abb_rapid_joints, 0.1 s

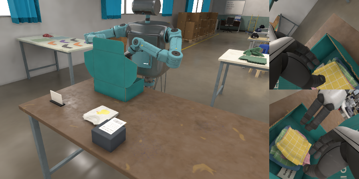R joints 76 51 -72 122 83 -61 -20, 421 -110 973, 16 -2 -99, 10 100 0, 26, tips 15 26 124, 21 67 125, 4 67 126. L joints 75 28 -74 127 62 -71 8, 361 -15 973, 16 2 -99, -10 99 0, 26, tips 15 -26 124, 21 -67 125, 4 -67 126. Torso joints 301. Base. Camera 1413 771 1395, -76 -50 -42, -56 83 3
T_ROB_R: MoveAbsJ [76.5,51.1,-71.5,122.4,82.7,-60.6,-19.7], vmax, fine, tool0;
T_ROB_R: g_MoveTo 25.8;
T_ROB_R: Set_thumb [15.1,26.5,124.1];
T_ROB_R: Set_index [21.0,67.1,125.4];
T_ROB_R: Set_middle [3.9,67.4,125.6];
T_ROB_L: MoveAbsJ [74.5,28.0,-73.6,127.3,62.3,-70.8,7.8], vmax, fine, tool0;
T_ROB_L: g_MoveTo 25.8;
T_ROB_L: Set_thumb [14.8,-26.2,124.4];
T_ROB_L: Set_index [21.1,-66.6,125.4];
T_ROB_L: Set_middle [3.9,-67.4,125.6];
Set_torso [300.8];
Set_base [0.0,0.0,0.0];

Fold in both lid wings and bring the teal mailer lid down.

T_ROB_R: MoveAbsJ [77.0,54.5,-70.3,125.9,81.9,-61.3,-14.2], vmax, fine, tool0;
T_ROB_R: g_MoveTo 26.5;
T_ROB_R: Set_thumb [15.0,26.0,124.4];
T_ROB_R: Set_index [21.1,67.4,125.2];
T_ROB_L: MoveAbsJ [74.6,34.9,-70.8,132.3,63.7,-71.9,10.3], vmax, fine, tool0;
T_ROB_L: g_MoveTo 26.1;
T_ROB_L: Set_thumb [14.8,-26.3,124.4];
T_ROB_L: Set_index [21.1,-66.7,125.9];
T_ROB_L: Set_middle [3.8,-67.4,125.6];
Set_base [0.0,0.2,0.0];
